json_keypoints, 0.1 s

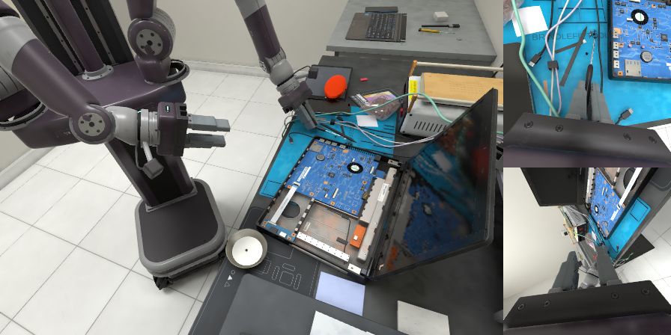R 392 246 957, 11 92 -38, -13 -36 -92, 32. L 267 548 779, 55 30 -78, 48 -88 0, 10. Camera 811 177 1291, -66 19 -73, 38 92 -10
{"right": {"points": [379.0, 135.4, 1002.6, 395.7, 255.1, 981.0, 389.1, 236.2, 933.3]}, "left": {"points": [201.5, 512.3, 872.6, 274.7, 535.1, 779.0, 260.2, 561.4, 778.9]}}

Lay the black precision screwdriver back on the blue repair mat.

{"right": {"points": [379.0, 135.2, 1002.7, 395.7, 254.9, 981.1, 389.0, 236.0, 933.4]}, "left": {"points": [201.7, 511.9, 864.4, 272.4, 539.4, 770.8, 262.7, 556.9, 770.8]}}
